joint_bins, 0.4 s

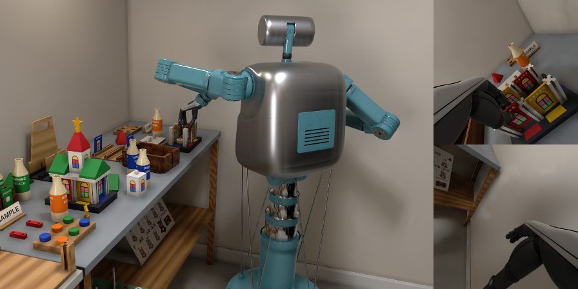R joints -44 34 23 144 31 -64 16, 249 -350 0, -9 0 -100, 100 0 -9, 96, tips 15 -12 123, 21 106 124, 4 106 125. L joints 104 35 -114 115 55 -96 131, 487 217 111, 4 5 -100, -67 -74 -6, 0, tips 15 -38 124, 21 -52 125, 4 -54 126. Torso joints 319. Base. Camera -1279 1075 664, 82 -48 -31, -49 -87 4

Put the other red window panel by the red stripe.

128 128 128 128 128 128 128 255 128 128 128 128 128 128 128 128 128 122 126 126 125 124 130 130 0 128 128 128 128 128 128 128 128 128 128 128 128 128
